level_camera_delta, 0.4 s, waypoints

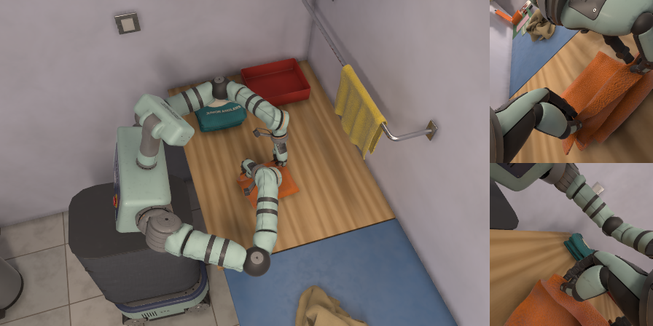R 1 1380 922, -12 96 24, -44 -27 86, 2, tips 14 34 103, 18 48 105, 4 48 105. L 119 1381 981, -14 95 28, -43 -31 85, 1, tips 14 -33 103, 16 -48 105, 4 -47 104. Base. Camera 2265, 0 82 57, 100 0 0

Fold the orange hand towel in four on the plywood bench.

R509502482504500502498t501516493i499487495m500495498 L510502482506500502499t501486494i500512495m500504499 B500500500
